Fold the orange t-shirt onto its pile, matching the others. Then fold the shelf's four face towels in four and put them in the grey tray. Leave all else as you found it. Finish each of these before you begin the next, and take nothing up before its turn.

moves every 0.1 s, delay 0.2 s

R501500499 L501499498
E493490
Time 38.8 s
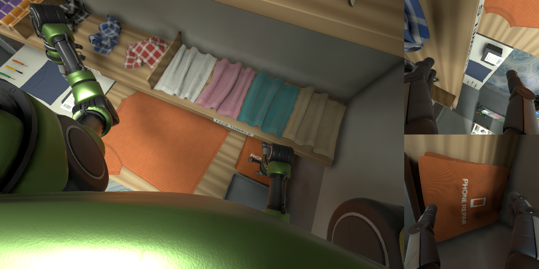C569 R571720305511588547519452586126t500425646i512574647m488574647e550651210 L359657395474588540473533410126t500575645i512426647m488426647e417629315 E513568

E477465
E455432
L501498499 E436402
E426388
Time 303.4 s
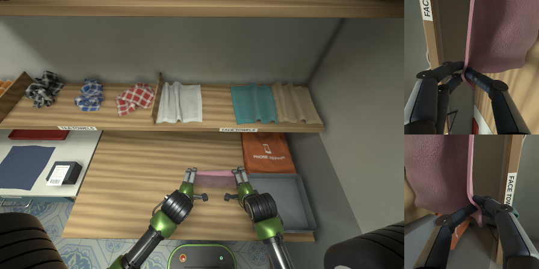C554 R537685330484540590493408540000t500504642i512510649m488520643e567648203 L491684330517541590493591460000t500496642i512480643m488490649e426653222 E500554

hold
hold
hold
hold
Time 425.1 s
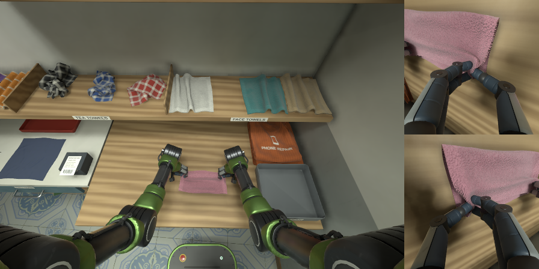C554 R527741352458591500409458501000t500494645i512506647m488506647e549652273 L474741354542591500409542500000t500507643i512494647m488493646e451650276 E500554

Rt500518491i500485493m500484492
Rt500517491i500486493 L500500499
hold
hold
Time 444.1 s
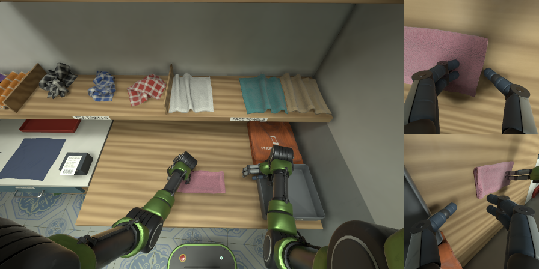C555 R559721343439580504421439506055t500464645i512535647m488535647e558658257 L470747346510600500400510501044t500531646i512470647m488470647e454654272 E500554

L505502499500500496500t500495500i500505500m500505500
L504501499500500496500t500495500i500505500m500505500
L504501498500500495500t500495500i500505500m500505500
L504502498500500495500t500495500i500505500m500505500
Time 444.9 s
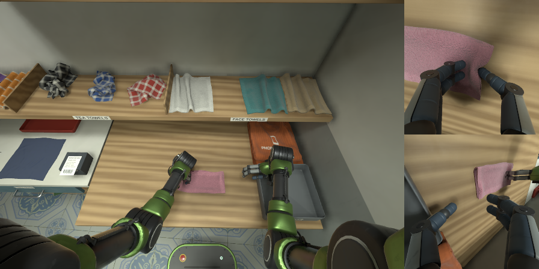C555 R559721342440580504421439506055t500464645i512535647m488535647e558658257 L473747346518598500402518500020t500520645i512482647m488482646e454655271 E500554

L503501499500500490500t500496500i500505500m500505500
L503501498500500489500t500496500i500505500m500505500
L502501499500500490500t500497501i500505500m500505500
Lt500497501i500505500m500505500
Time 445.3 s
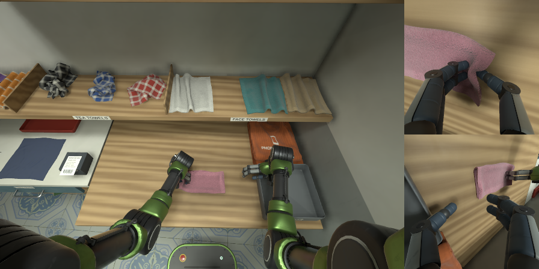C555 R559721342440580504421439506055t500464645i512535647m488535647e558658257 L474747346526597500403526500009t500514645i512488647m488488646e452655270 E500554

L501502499t500496501i500505500m500505500
Lt500495500i500506500m500505500
Lt500494500i500507500m500506500
Lt500500499i500505499m500507499
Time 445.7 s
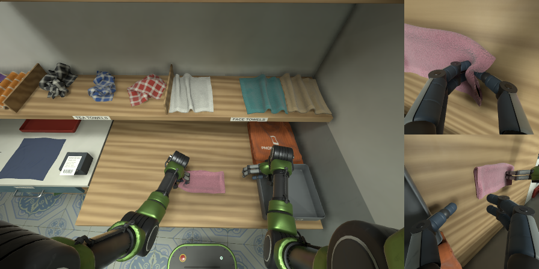C555 R559721342440580504421439506055t500464645i512535647m488535647e558658257 L475747346533595500405533500003t500511646i512491648m488491647e451655269 E500554

L500502498t500500499i500503498m500508499
Lt500485493i500515493m500513494
Lt500472485i500524488m500522488
Lt500464476i500530482m500529481
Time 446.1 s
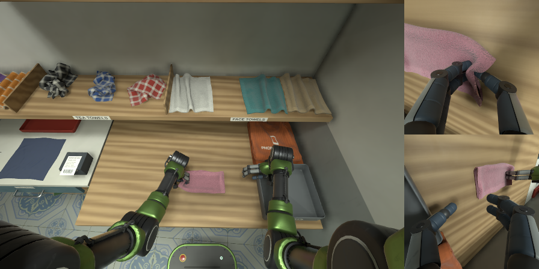C555 R559721343439579504421439506055t500464645i512535647m488535647e558658258 L475747346533594500406533500001t500512646i512493647m488494648e451655269 E500554

Li500529483m500528482
Lt500466478
Lt500467478
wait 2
L500497498
L501493498500500501500
L503487498500500502500
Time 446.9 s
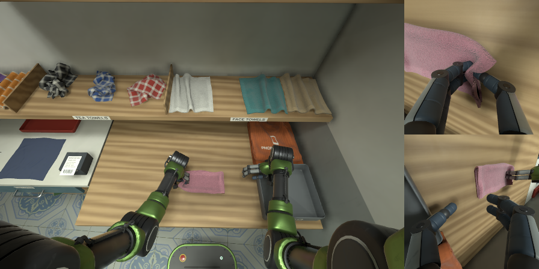C555 R559721342439579504421439506055t500464645i512535647m488535647e558658257 L475747346533594500406533500000t500509645i512494647m488495647e451655269 E500554

L505481498
L508475498500501503500
L512471498500501503500
R500499499 L518470499
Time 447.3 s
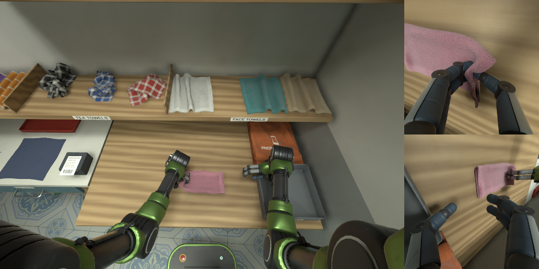C554 R559718342440580504421439506055t500464645i512535647m488535647e558656257 L476740345531595500405531500000t500508645i512495647m488495647e452653267 E500554

L522473499500500502500
L517481499
L510489499
L504495499
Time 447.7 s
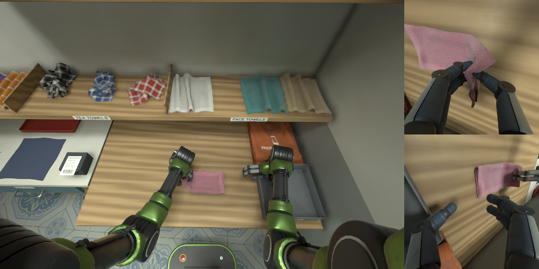C555 R559720342440580504421439506055t500464645i512535647m488535647e558658257 L481734345529596500404529500000t500508645i512495647m488495647e453656266 E500554

hold
hold
hold
L509494500501500501500
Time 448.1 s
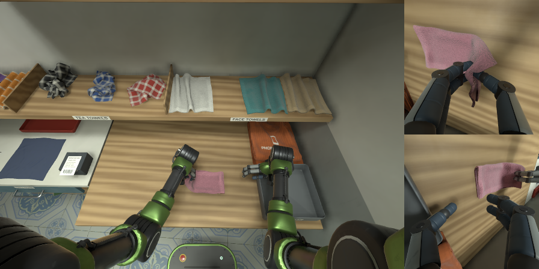C555 R559720342439580504421439506055t500464645i512535647m488535647e558658257 L483732345528596500404528500000t500508645i512495647m488495647e453656266 E500554

L520489500501500502500
L529486500501500504500
L534488499502500505500
L536493498502500506500
